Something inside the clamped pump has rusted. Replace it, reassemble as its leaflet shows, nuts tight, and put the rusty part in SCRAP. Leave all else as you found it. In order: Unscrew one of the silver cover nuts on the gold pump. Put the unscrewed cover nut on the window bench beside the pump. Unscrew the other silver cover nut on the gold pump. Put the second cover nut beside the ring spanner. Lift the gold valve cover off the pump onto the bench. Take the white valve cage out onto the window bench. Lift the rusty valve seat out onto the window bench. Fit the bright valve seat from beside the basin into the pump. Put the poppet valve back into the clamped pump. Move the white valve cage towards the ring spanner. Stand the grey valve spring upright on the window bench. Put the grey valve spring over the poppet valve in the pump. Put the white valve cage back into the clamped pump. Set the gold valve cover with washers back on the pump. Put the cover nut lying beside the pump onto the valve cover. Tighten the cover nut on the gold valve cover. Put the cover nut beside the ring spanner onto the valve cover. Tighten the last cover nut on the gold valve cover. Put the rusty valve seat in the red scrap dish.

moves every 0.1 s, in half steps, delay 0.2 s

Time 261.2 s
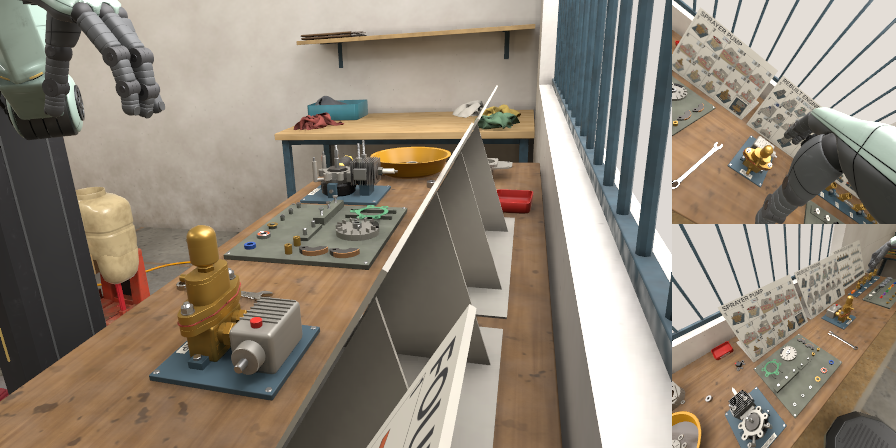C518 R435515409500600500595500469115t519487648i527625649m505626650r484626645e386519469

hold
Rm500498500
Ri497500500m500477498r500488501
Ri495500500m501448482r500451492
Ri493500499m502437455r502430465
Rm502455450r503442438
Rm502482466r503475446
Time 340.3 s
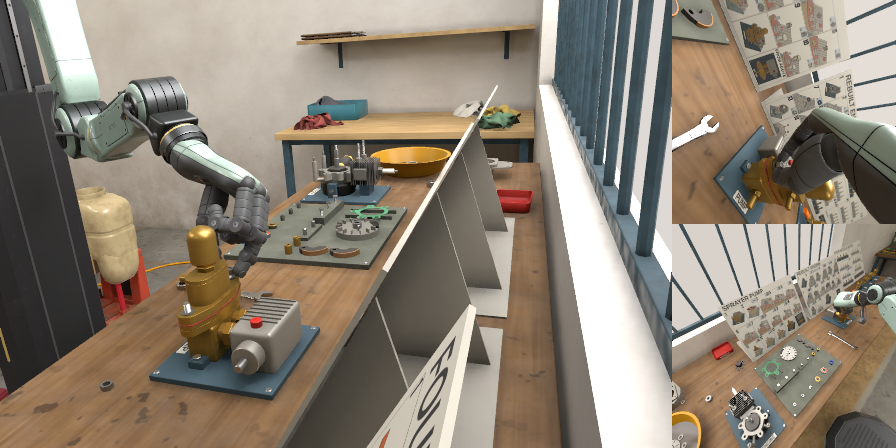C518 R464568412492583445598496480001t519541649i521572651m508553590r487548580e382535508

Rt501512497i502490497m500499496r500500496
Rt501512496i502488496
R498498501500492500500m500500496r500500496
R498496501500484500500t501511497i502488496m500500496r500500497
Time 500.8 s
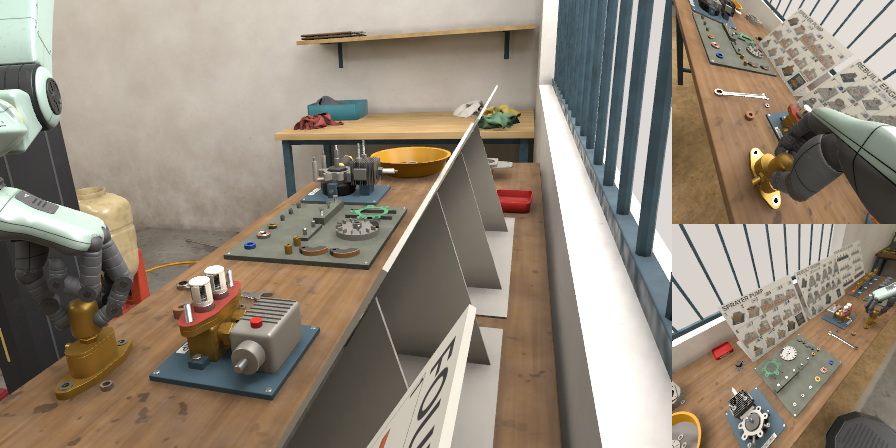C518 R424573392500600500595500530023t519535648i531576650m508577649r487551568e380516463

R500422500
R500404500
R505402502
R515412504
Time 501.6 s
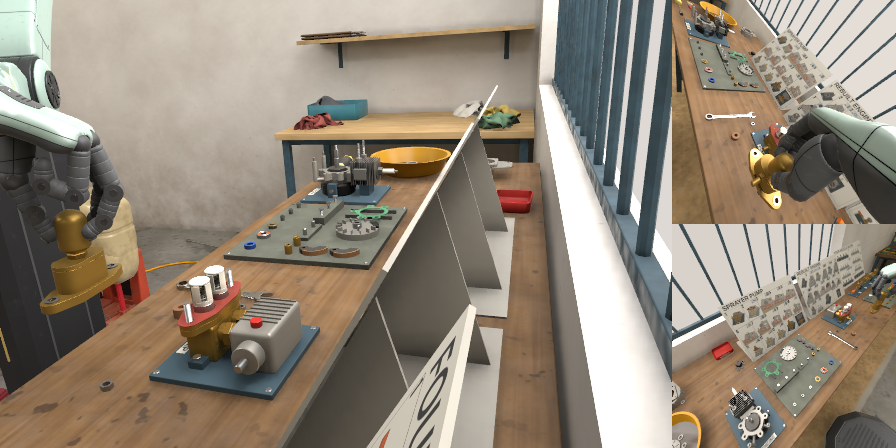C518 R429543393500600499595500530023t518535648i531576650m508577649r487551568e384512459

R600494520
R596496520
R579498516499502498500
R555502511
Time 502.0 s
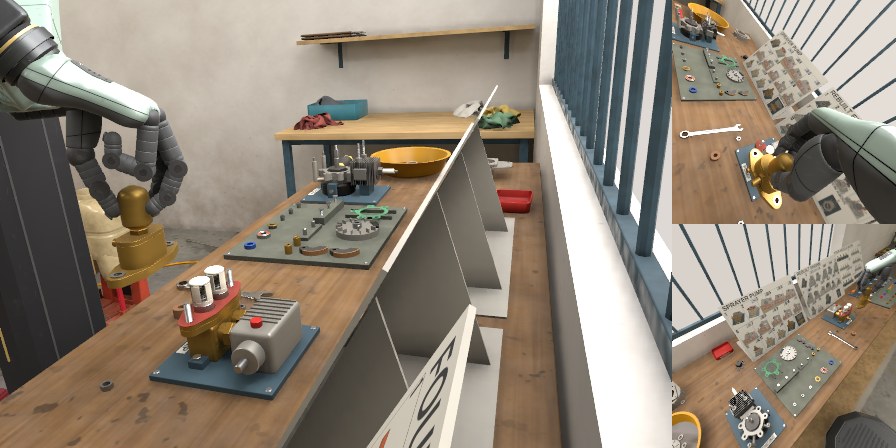C518 R450541397499600500595501530023t518535648i531576650m508577649r487551568e394509459

R532510508
R512514503
R503514501t506536486
hold
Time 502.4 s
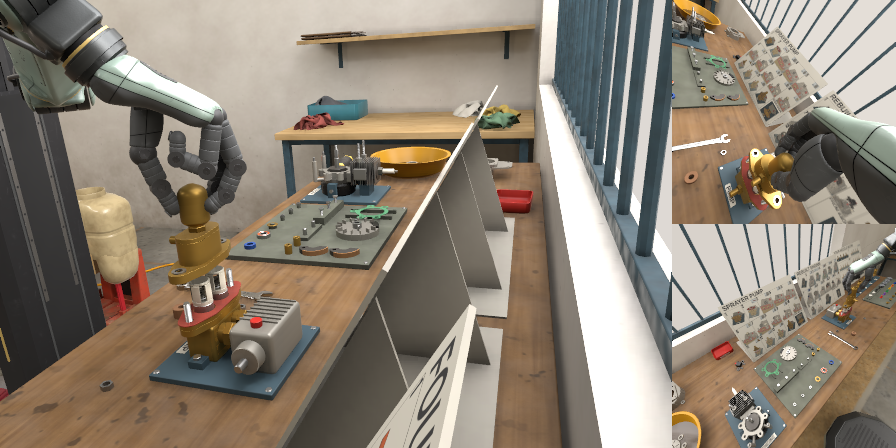C518 R461544399499600500596501529023t518535648i531576650m508577649r487551568e398509460

hold
R499494503
hold
hold
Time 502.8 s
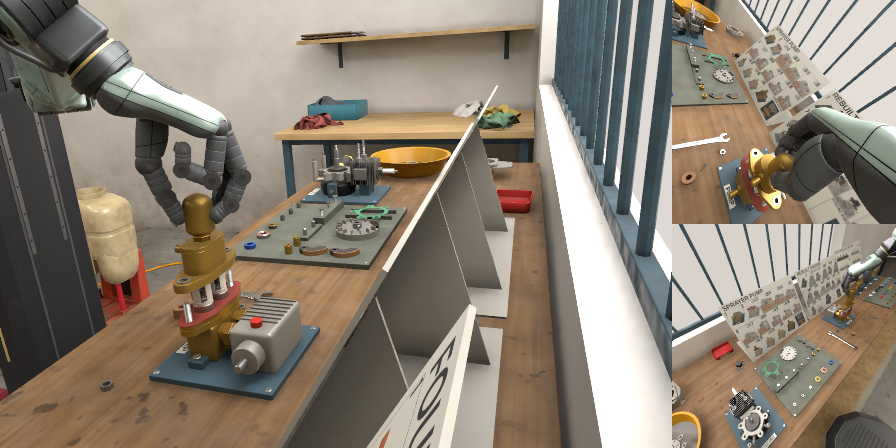C518 R461545399500600500596500529023t519534648i531576650m508577649r487551568e397509460

hold
R496496502499502498500
R491496504497504493500
R487494506495504489500
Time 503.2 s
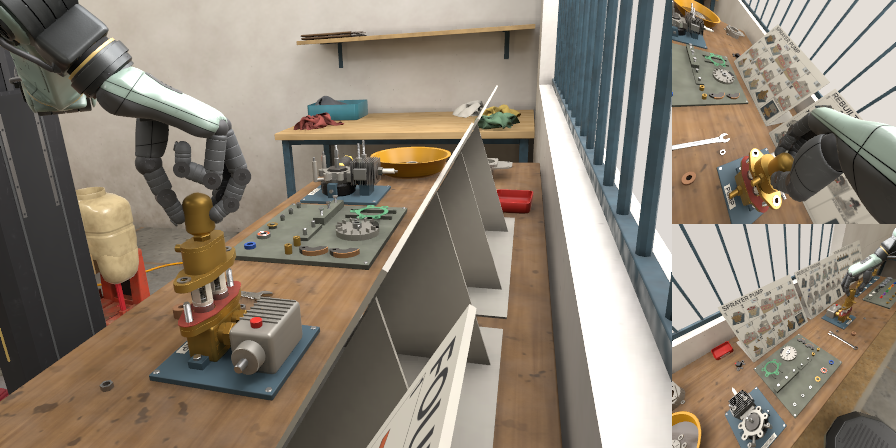C518 R461545399500600500596500529023t519534648i531576650m508577649r487551568e397510461

R485494506496504486500
R485496506496502486500
R487498506497500488500
R488500503497500488500
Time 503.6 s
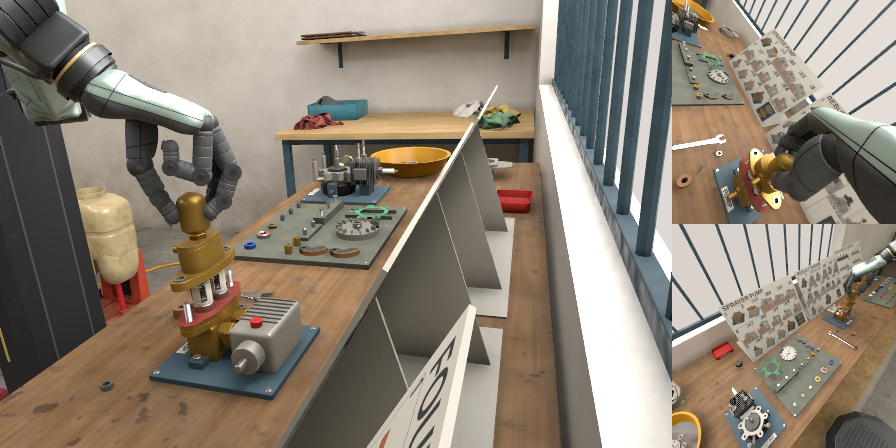C518 R458545400510599497596492526023t519534648i531576650m508577649r487551568e392515465

R490502502496500491500
R494500502
hold
R503498501
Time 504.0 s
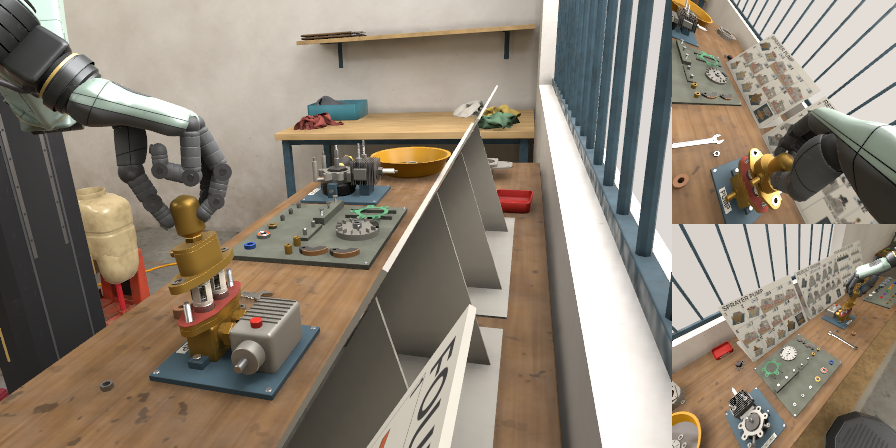C518 R457546400516599494595486526023t519534648i531576650m508577649r487551568e390517467

R506496499
R506496499
R506494499501500502500
R506494499502500504500
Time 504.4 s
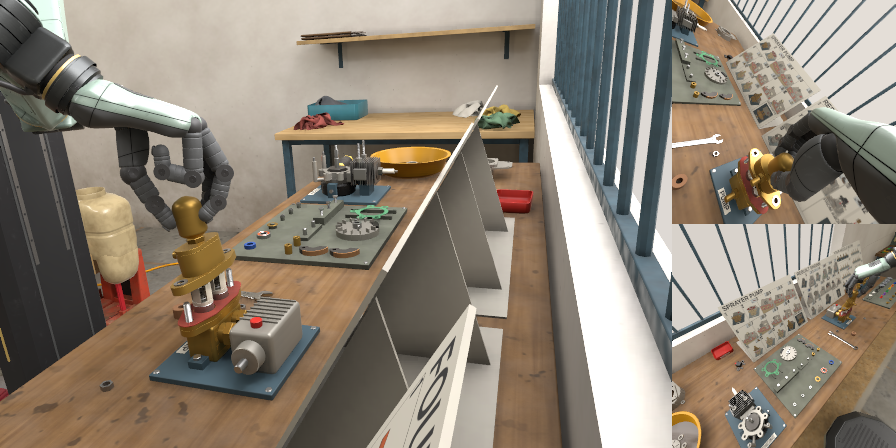C518 R458547400516599495595486526023t519534648i531576650m508577649r487551568e390517467

R507494497502500510500
R509496496504500514500
R512496497505502515500
R513496499505500515500
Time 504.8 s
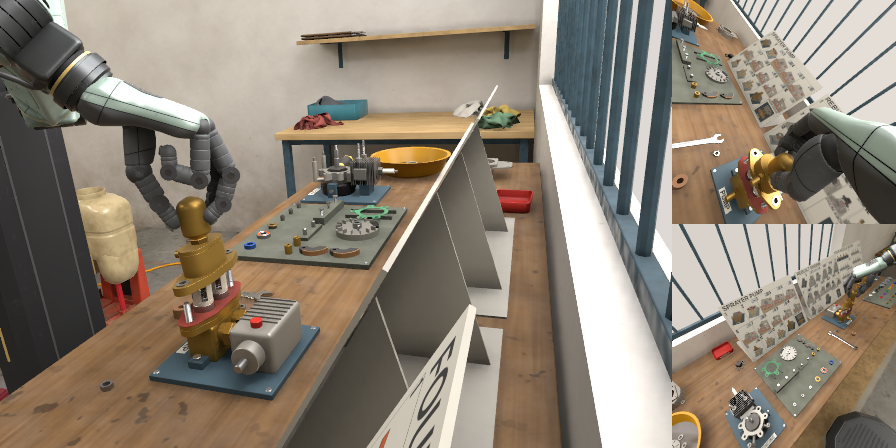C518 R459547399509600497596492526023t519534648i531576650m508577649r487551568e393514464

R508498499505500511500
R502502499502500506500
R499506503
R498504501
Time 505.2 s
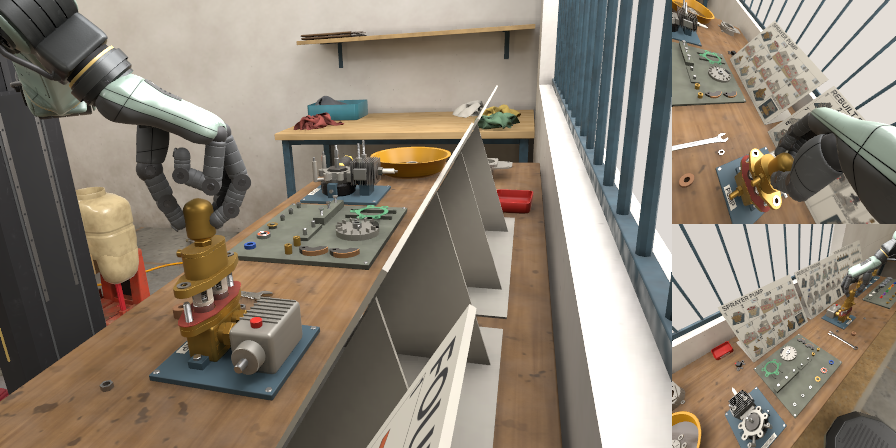C518 R461548399500600500597500526023t519534648i531576650m508577649r487551568e397510462

R498506501
R500506500
R501504502
R501502502
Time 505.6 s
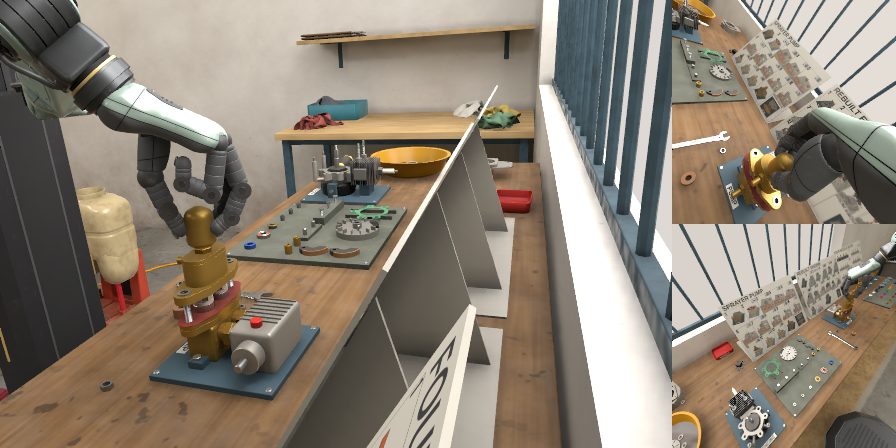C518 R461550399500600500597500526023t519534648i531576650m508577649r487551568e397511462

R498504501
R498504501
hold
R501500502
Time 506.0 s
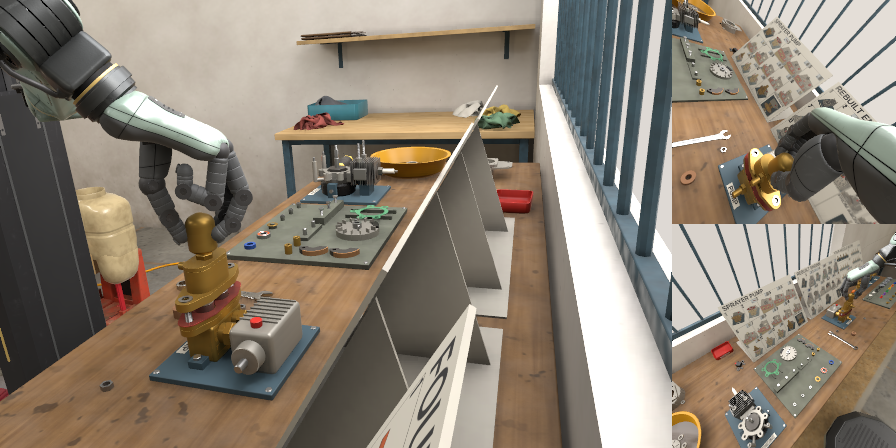C518 R461552399500600500597500526023t519534648i531576650m508577649r487551568e396511462

R501500502
R499500503
R498500501
R500502500
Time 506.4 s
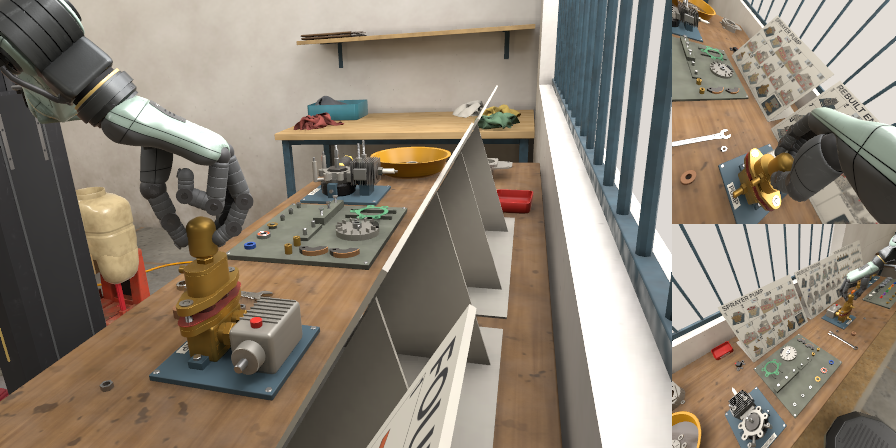C518 R461553399500600500597500526023t519534648i531576650m508577649r487551568e396511463

R500504500
R500504500
R500504500
R499502503
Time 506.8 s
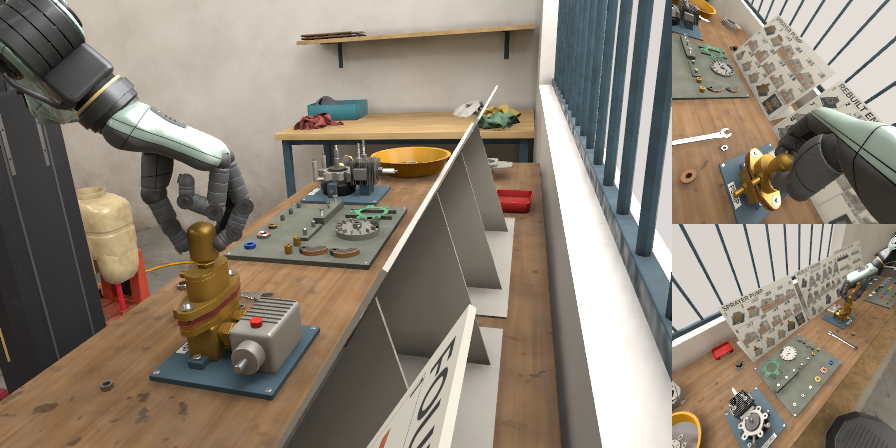C518 R461555399500600500597500526023t519534648i531576650m508577649r487551568e396512463

R499500503
hold
R500498500
hold
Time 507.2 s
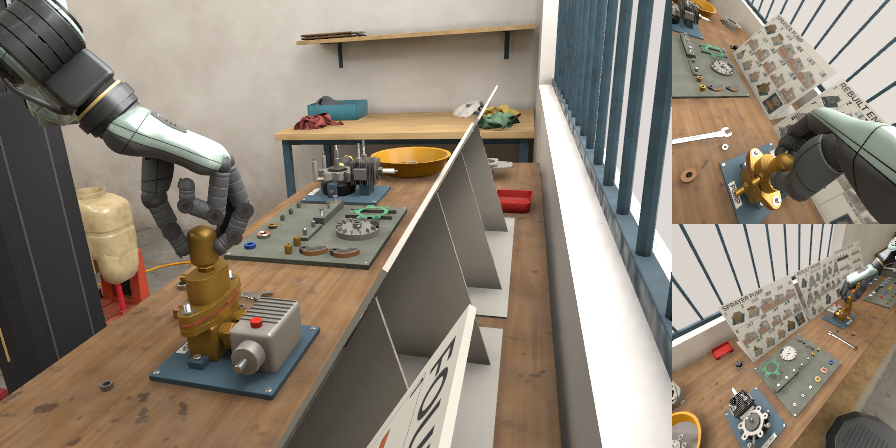C518 R461555399500600500597500526023t519534648i531576650m508577649r487551568e396512463

hold
R500502500t502519494i498490497m500492497
Rt501500500i500499500m500499500
Rt500499500i500501500m500501500
hold
Rt500500499i500501500m500501500
Ri500501500m500501500
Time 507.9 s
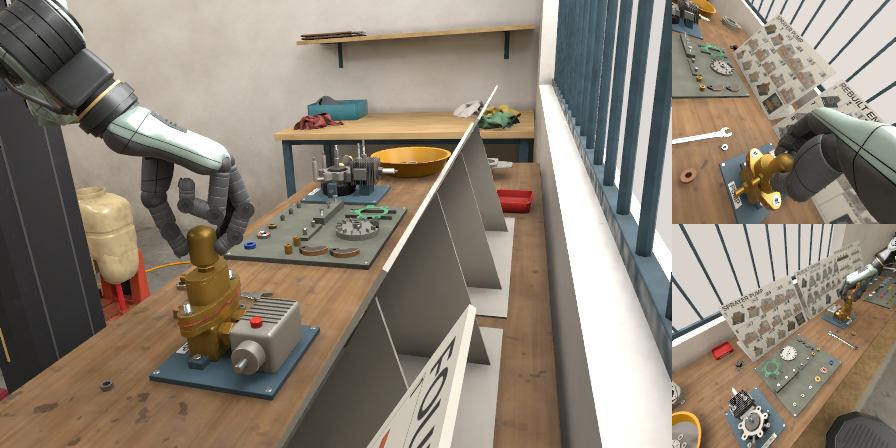C518 R461555399500600500597500526027t519532648i531578650m508579650r487551568e396512463

Rt500496500i500505500m500505500r500500501
Rt500492501i499510500m500510500r500498506
Rt500493501i499508500m500508500r500499506
Rt500497500m500503500r500499507
Ri500500499r500499506
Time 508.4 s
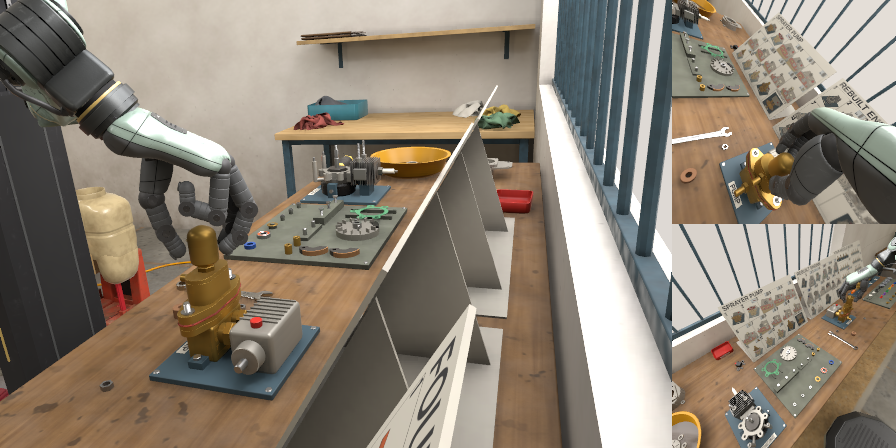C518 R461556399500600500597500526043t519525649i531587650m508587650r487550573e396512463

Ri500499500r500499505
Rr500499503
Rm501500500
hold
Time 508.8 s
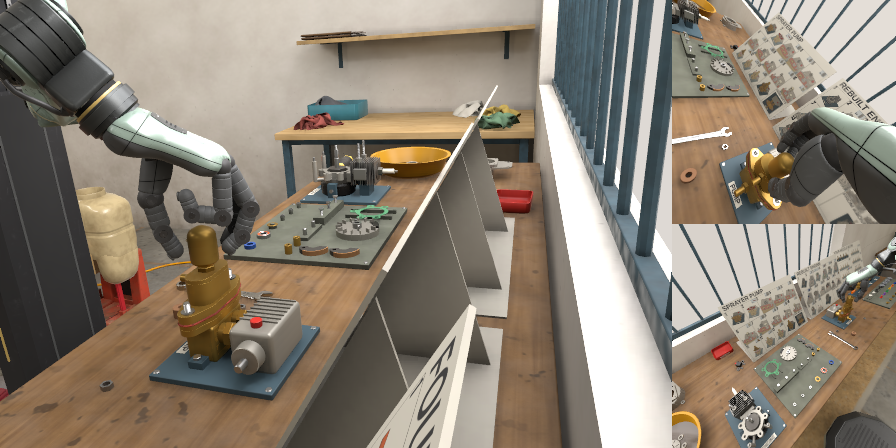C518 R461556399500600500597500526042t519525648i530586650m508587650r487548579e396512463

hold
R500490500
R501472502
R499458498501504502500
R496452495501508502500
R491458489500516500500
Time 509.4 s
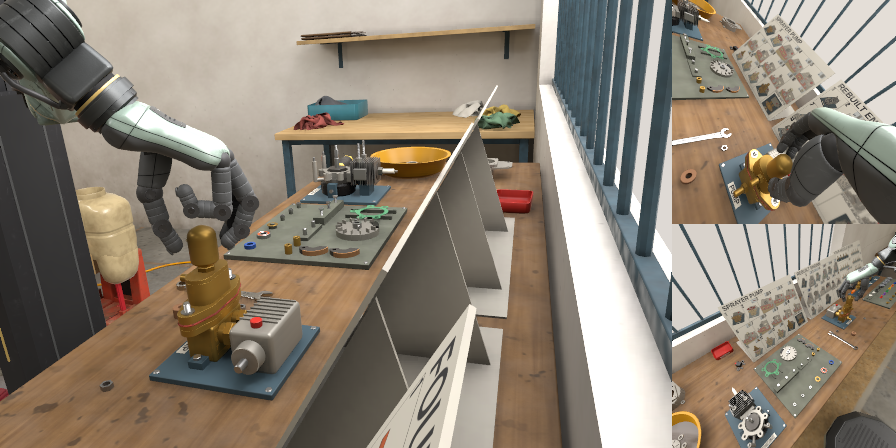C518 R461551399500600500597500526042t519525648i530586650m509587650r487548579e397511462

R487476480500526500500
R483488475500532500500
R480490474500536500500
R483490475500532500500
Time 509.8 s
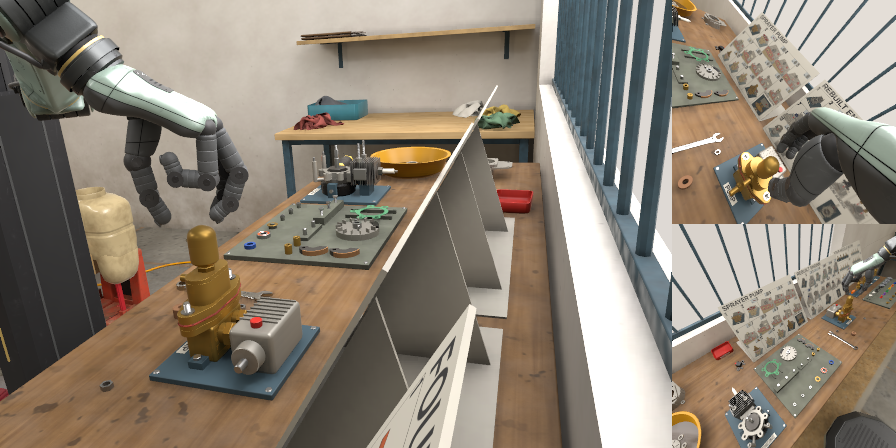C518 R458544396500600500599500510042t519525648i530586650m509587650r487548579e395512463

R487492480500526500500
R491496489500518500500
R496498495
hold
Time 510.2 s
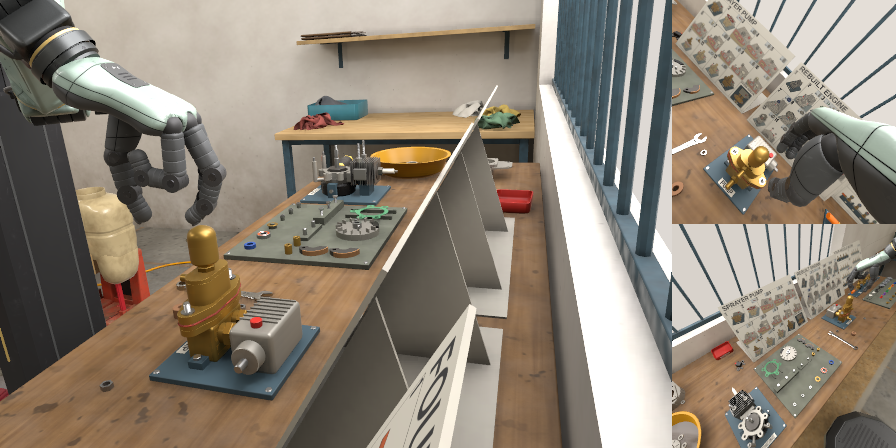C518 R455542391500600501599500488042t519525648i530586650m509587650r487548579e393514464

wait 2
Ri500502500m500499500
Rt500491502i498512502m499490496
Rt500478502i495525501m498475476
Rt501468500i494527500m499468453
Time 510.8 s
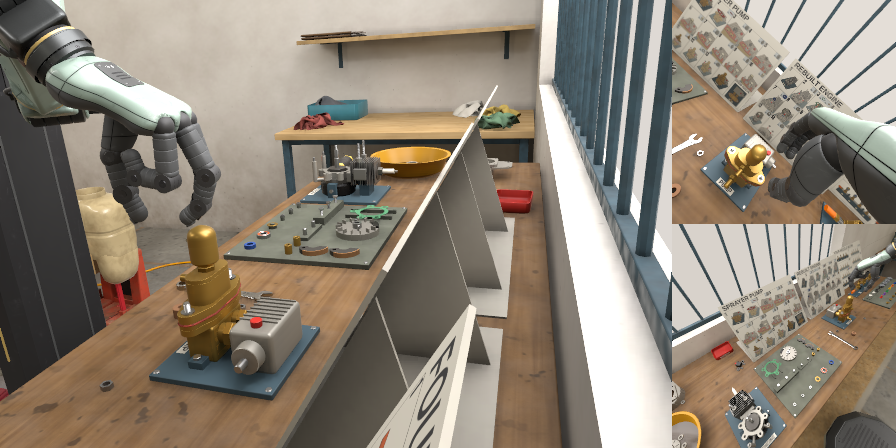C518 R454542390500600500599500486043t519525648i530588650m508586649r487548579e393514464

Rt501473497i493525496m501479449
Rt501483497i494514497m501493469
Rt500493498m501498490
Rm500500497
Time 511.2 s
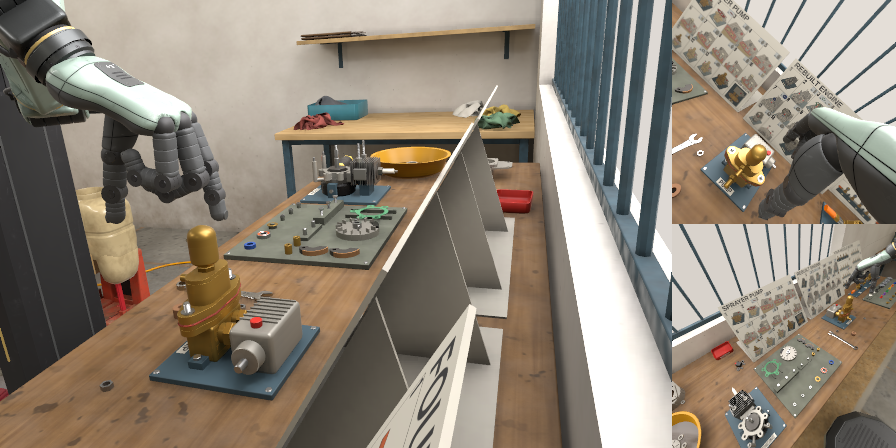C518 R454542390500600500599500486076t520491649i523621650m508552596r487548579e393514464

hold
hold
Rm500500499
hold
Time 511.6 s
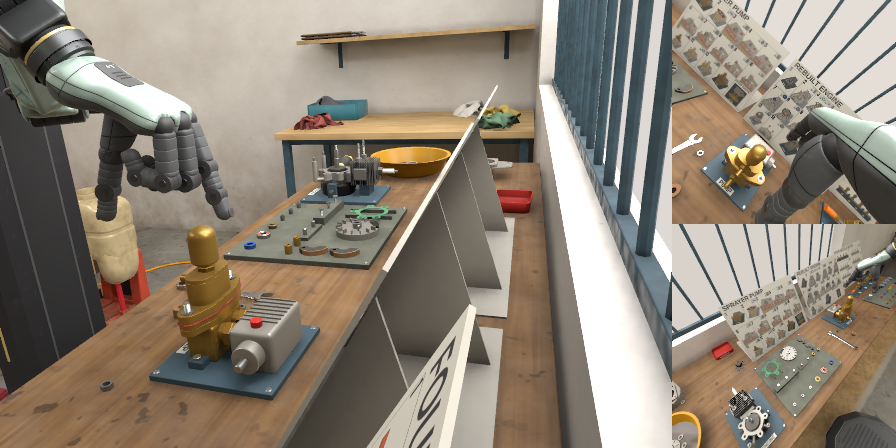C518 R454542390500600500599500486082t520487647i520623649m508552590r487548579e393514464

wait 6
R495502498500502500500t500508501i500496501
R489506494502504499500t500512501i500493501
R476512491504504498500t499513501i499491500
R466518486504506498500t499511500i499494499
R457524481506508498500t500511500i500496498
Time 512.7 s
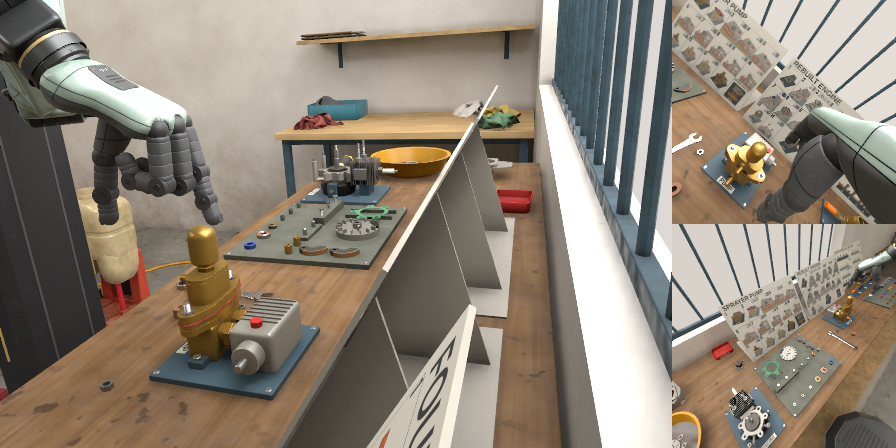C518 R452544389500600502599500484065t520499649i520614652m508552590r487548579e391514464

R451526478507510495500t500510499i500495499
R448526477507510495500t500510493i500492500
R447526479507510497500t502511485i500490495
R449528478507510497500t502509483i500490489
